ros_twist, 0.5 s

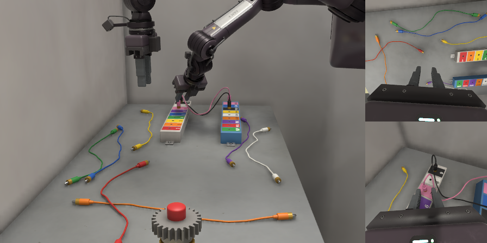R 673 -140 83, 55 -46 -70, -65 -76 0, 27. L 565 295 231, -2 -2 -100, 18 -98 2, 27. Base. Camera -12 1230 437, 43 -86 -28, -90 -44 -1

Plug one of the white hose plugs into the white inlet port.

right_twist: {linear: {x: -0.043, y: -0.146, z: 0.113}, angular: {x: 0.01, y: 0.02, z: -0.31}}
right_gripper: {position: 0.027}
left_twist: {linear: {x: -0.044, y: -0.150, z: -0.056}, angular: {x: -0.17, y: 0.02, z: -1.78}}
left_gripper: {position: 0.027}
cmd_vel: {linear: {x: 0.000, y: 0.000}, angular: {z: 0.000}}
